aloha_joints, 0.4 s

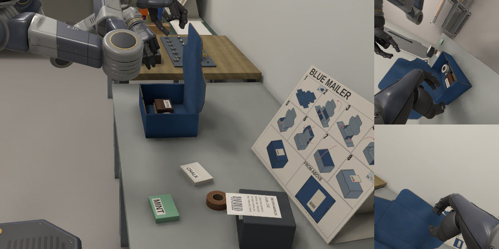R joints 15 83 -68 105 20 -102 70, 548 -25 320, 48 -4 -88, 87 -6 48, 33, tips 15 23 125, 23 71 126, 6 71 125, -10 40 66, -21 39 60. L joints 41 40 -35 93 72 -94 -77, 512 164 142, 38 -18 -91, 2 98 -19, 40, tips 15 -20 124, 24 -74 125, 6 -74 125, -10 -40 66, -22 -39 60. Torso joints 552. Base. Camera 255 -1266 649, 25 86 -45, 97 -24 7
[0.707, 0.700, -0.614, 1.617, 1.263, -1.635, -1.352, 0.41, 0.015, -0.020, 0.124, 0.024, -0.074, 0.125, 0.006, -0.074, 0.125, -0.010, -0.040, 0.066, -0.022, -0.039, 0.060, 0.253, 1.452, -1.187, 1.841, 0.353, -1.783, 1.221, 0.34, 0.015, 0.023, 0.125, 0.023, 0.071, 0.126, 0.006, 0.071, 0.125, -0.010, 0.040, 0.066, -0.021, 0.039, 0.060, 0.552, 0.000, 0.000, 0.000]

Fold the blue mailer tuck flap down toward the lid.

[0.645, 0.662, -0.650, 1.542, 1.239, -1.556, -1.488, 0.42, 0.015, -0.019, 0.124, 0.024, -0.075, 0.125, 0.006, -0.074, 0.125, -0.010, -0.040, 0.066, -0.021, -0.039, 0.060, 0.195, 1.511, -1.092, 1.615, 0.460, -1.718, 1.098, 0.35, 0.015, 0.022, 0.125, 0.023, 0.071, 0.126, 0.006, 0.071, 0.125, -0.010, 0.040, 0.066, -0.021, 0.039, 0.060, 0.552, 0.000, 0.000, 0.000]
